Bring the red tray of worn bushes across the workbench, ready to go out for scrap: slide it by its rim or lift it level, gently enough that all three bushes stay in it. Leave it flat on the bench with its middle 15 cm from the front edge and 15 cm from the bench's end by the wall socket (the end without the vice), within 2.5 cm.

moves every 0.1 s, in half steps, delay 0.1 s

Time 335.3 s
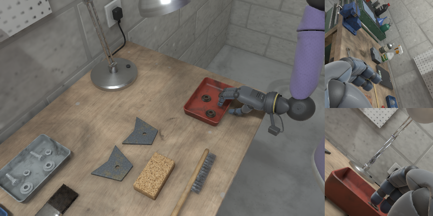C549 R549654386449581531431441541034t517515605i526564606m507564606e598573407 L527593234429494570568467565083t517511604i526408607m507408607e647606222

R518446488t501473494i500509500m500509500
R527438483t501491499i500516500m500516500
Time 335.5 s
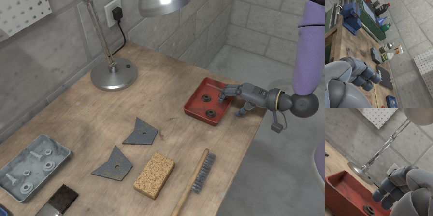C549 R551650385450581530431441542062t517494604i526571607m507571607e597570409 L527594234429494570568467565083t517511604i526408607m507408607e647606222

R539440473t500507503
R544450473t499511505
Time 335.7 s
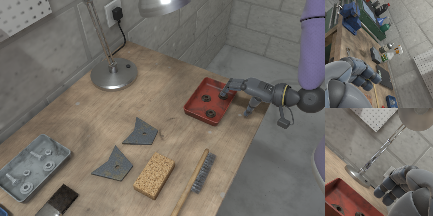C549 R553644384450581531431441542082t518481601i526579607m507579607e597567411 L527593234429494570568467565083t517511604i526408607m507408607e647606222

R539464476i500503500m500503500
R523480485t499505502
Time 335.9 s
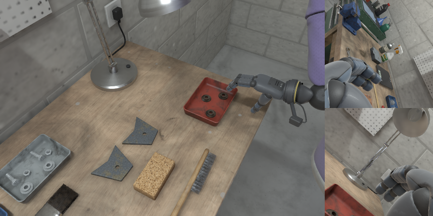C549 R558638381450581531431441542082t518488604i526586607m507586607e598565412 L527593234429494570568467565083t517511604i526408607m507408607e647606222

hold
R502498497
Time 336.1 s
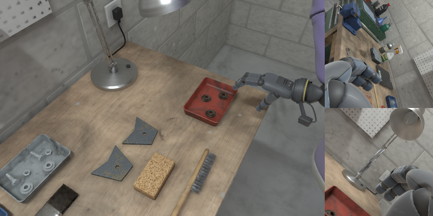C549 R561636379450581531431441542079t517492605i526587607m507587607e599564412 L527593234429494570568467565083t517511604i526408607m507408607e647606222

hold
hold
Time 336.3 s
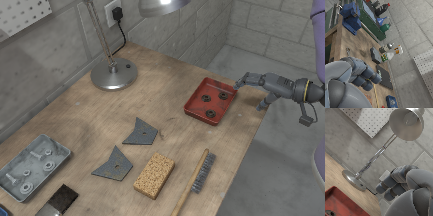C549 R561636379450581531431441542078t517493605i526587607m507587607e599565412 L527593234429494570568467565083t517511604i526408607m507408607e647606222

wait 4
R501498498
hold
hold
R502498497
hold
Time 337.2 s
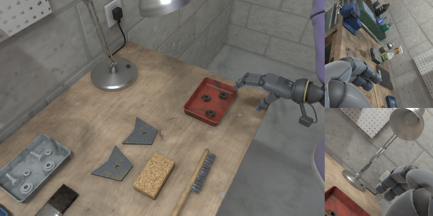C549 R561636379450581531431441542078t517493606i526587607m507587607e599565412 L527593234429494570568467565083t517511604i526408607m507408607e647606222

R501498498
hold
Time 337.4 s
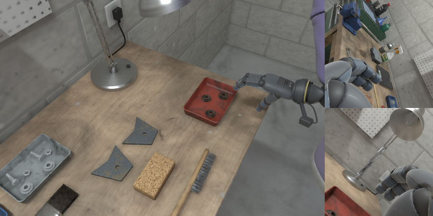C549 R561636379450581531431441542078t517493606i526587607m507587607e599565412 L527593234429494570568467565083t517511604i526408607m507408607e647606222

hold
hold
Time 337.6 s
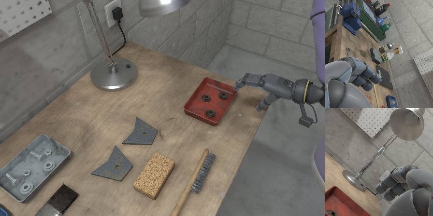C549 R561636379450581531431441542078t517493606i526587607m507587607e599565412 L527593234429494570568467565083t517511604i526408607m507408607e647606222

hold
hold
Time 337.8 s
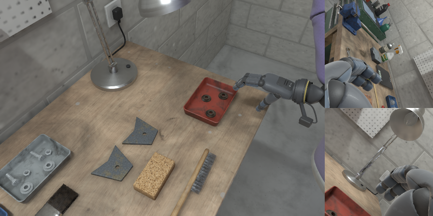C549 R561636379450581531431441542078t517493606i526587607m507587607e599565412 L527593234429494570568467565083t517511604i526408607m507408607e647606222

hold
hold
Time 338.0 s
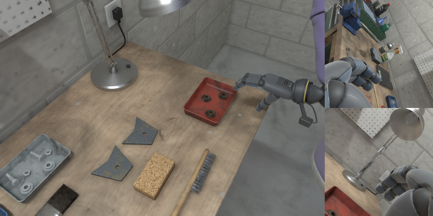C549 R561636379450581531431441542078t517493606i526587607m507587607e599565412 L527593234429494570568467565083t517511604i526408607m507408607e647606222

done
